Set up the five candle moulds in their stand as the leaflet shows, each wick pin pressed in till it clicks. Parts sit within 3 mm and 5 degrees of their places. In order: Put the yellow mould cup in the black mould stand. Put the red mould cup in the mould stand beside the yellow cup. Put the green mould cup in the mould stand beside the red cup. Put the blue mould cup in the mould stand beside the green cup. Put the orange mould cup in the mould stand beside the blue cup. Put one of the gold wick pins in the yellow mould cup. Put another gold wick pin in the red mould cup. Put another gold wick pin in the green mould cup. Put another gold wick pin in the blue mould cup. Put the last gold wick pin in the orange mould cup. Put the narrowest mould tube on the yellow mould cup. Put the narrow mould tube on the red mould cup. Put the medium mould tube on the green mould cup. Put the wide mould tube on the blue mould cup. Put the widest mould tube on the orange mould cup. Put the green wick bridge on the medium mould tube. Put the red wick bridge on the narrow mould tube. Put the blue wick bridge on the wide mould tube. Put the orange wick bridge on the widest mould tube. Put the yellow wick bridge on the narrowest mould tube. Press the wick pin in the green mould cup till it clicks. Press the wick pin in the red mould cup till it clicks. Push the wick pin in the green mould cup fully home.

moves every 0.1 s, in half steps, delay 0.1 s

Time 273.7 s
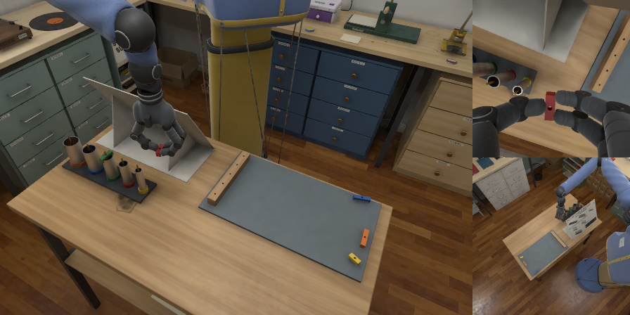C544 R449664430501600500598499482011t500481658i515514660m485514660e363546481

R395490502500526502500e449498576
R397498502500524502500e453502574
R403516503500522502500e463508562
R415536500500518500500e473510549
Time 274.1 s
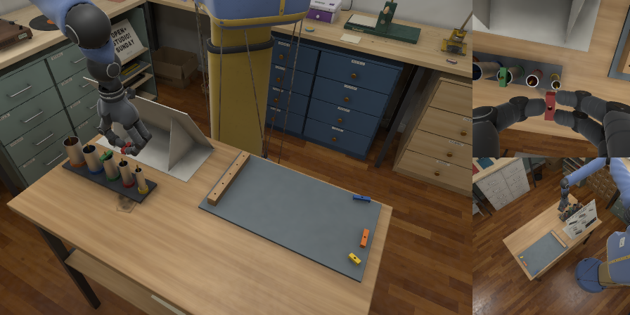C544 R426664429500600500593500462011t500481658i515514660m485514660e351546498

R441548500498512500500e484508528
R471548504498506502500e497508508
R494534503
R500514502
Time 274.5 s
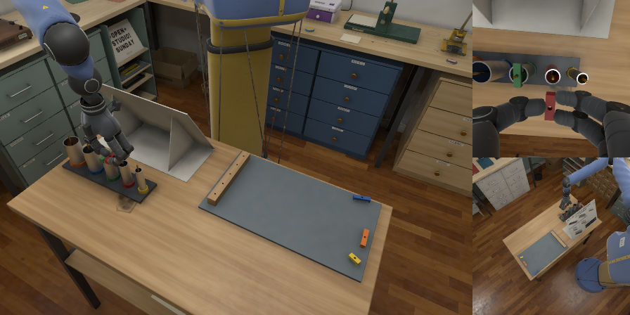C544 R415674429501600500589500455011t500481658i515514660m485514660e348548504

hold
R501496504
hold
hold
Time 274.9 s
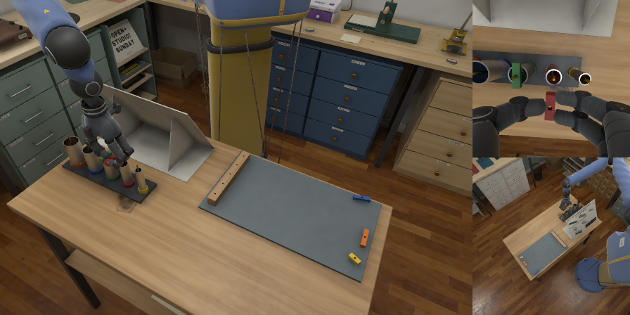C544 R414675429500600500589500455011t500481658i515514660m485514660e347548504

hold
R504496503
R504496503
hold
hold
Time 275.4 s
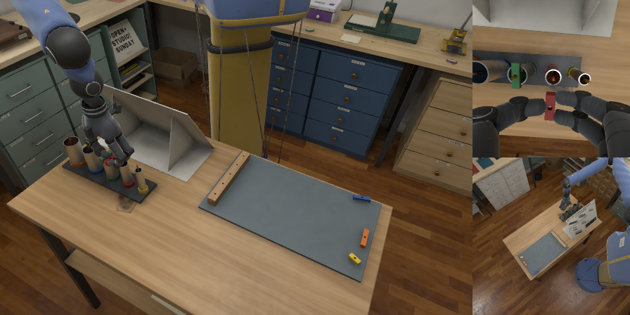C544 R415675429500600500590500455011t500481658i515514660m485514660e348548504

R513502520
R523508538502502502500
R523510538
R518508527
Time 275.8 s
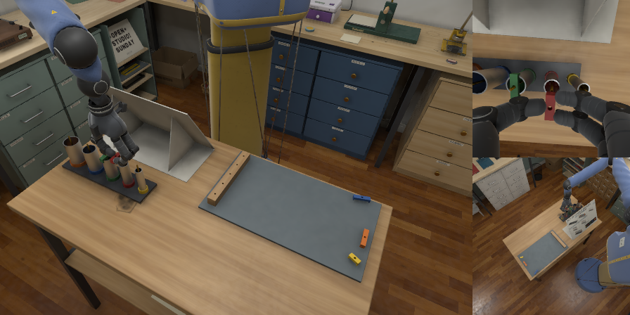C544 R417677434499600500589501455011t500481658i515514660m485514660e348549504

R512508516
R505508509
R501504504
hold
